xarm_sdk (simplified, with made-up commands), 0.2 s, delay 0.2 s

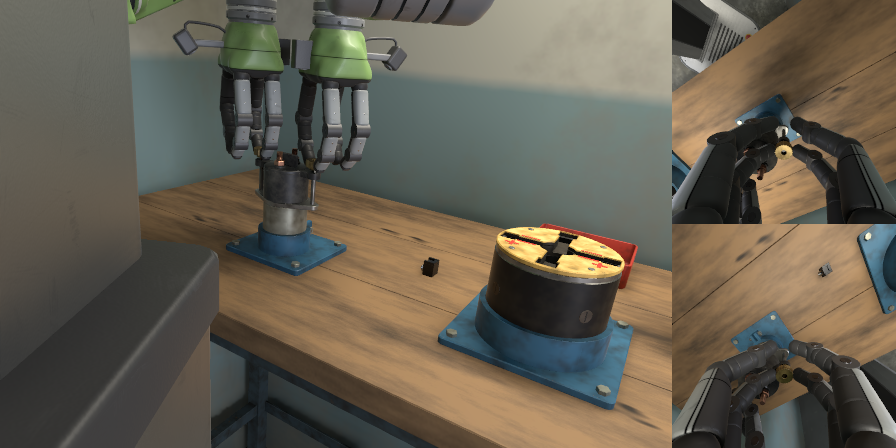R 447 -121 138, -1 0 -100, -87 -49 0, 12, tips 19 -14 146, 18 13 146, -18 17 147, -18 -17 147. L 471 -14 138, 0 0 -100, 87 48 0, 12, tips 18 14 146, 18 -14 146, -18 -17 147, -18 17 147. Camera -175 -173 274, 94 6 -34, 9 -99 7
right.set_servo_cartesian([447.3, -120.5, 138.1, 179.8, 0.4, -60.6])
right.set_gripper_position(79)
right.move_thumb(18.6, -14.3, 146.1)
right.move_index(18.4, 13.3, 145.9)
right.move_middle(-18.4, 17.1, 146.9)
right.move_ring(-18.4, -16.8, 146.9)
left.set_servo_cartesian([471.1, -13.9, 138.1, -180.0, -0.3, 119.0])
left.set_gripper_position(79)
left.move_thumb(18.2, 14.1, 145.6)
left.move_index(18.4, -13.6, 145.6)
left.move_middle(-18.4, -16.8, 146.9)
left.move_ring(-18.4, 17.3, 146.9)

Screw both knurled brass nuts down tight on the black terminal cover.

right.set_servo_cartesian([436.3, -122.1, 138.2, 180.1, 0.1, -97.1])
right.set_gripper_position(0)
right.move_thumb(18.6, -3.3, 141.1)
right.move_index(18.4, -1.6, 139.6)
right.move_middle(-18.4, -2.9, 137.9)
right.move_ring(-18.4, 3.2, 137.9)
left.set_servo_cartesian([482.7, -11.8, 137.2, -179.8, -0.4, 83.0])
left.set_gripper_position(0)
left.move_thumb(18.2, 3.2, 140.7)
left.move_index(18.4, 1.3, 139.1)
left.move_middle(-18.4, 3.2, 137.9)
left.move_ring(-18.4, -2.7, 138.0)
